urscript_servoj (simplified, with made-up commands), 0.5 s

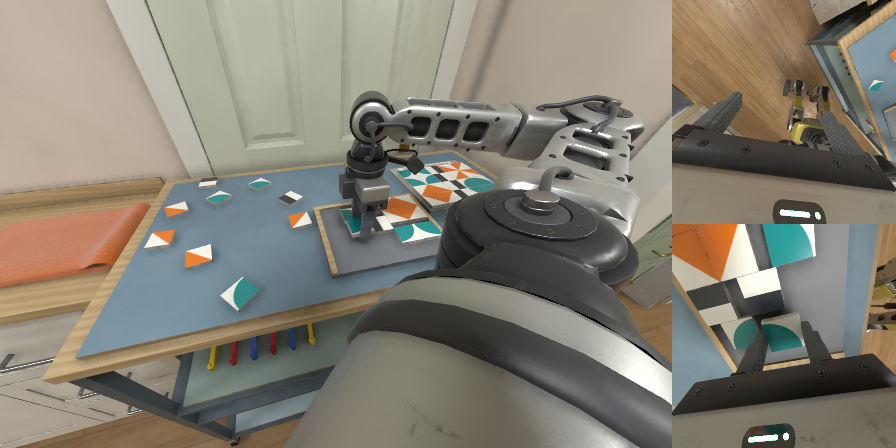R joints 82 104 -76 134 -85 93 -20, 258 -387 62, 0 0 -100, -77 64 0, 47. L joints -8 146 36 74 144 -115 21, 344 299 418, 0 0 -100, 0 -100 0, 110. Torso joints 387. Base. Head -54 41. Camera 90 -68 369, 44 -61 -65, -81 -59 0
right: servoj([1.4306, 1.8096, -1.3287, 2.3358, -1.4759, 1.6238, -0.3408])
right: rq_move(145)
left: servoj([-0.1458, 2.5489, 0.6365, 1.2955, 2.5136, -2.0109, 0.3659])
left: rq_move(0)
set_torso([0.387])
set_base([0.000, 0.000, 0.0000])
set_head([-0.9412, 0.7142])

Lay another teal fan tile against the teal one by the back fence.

right: servoj([1.3864, 1.8028, -1.3740, 2.2864, -1.5293, 1.5564, -0.3856])
right: rq_move(157)
set_base([0.000, 0.000, -0.0001])
